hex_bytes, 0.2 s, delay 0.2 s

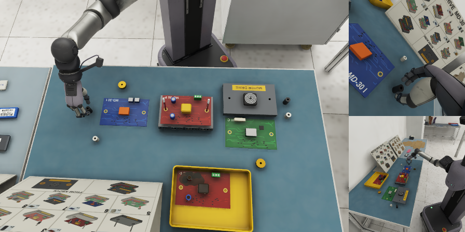R -325 740 327, 0 100 0, -5 0 -100, 26, tips 13 21 104, 20 59 105, 5 59 105, -9 33 55. Base. Camera 775, -4 93 36, 100 5 0

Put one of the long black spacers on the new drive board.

801802807800800800A418007BE8108008218017FF82080D800800800800800800
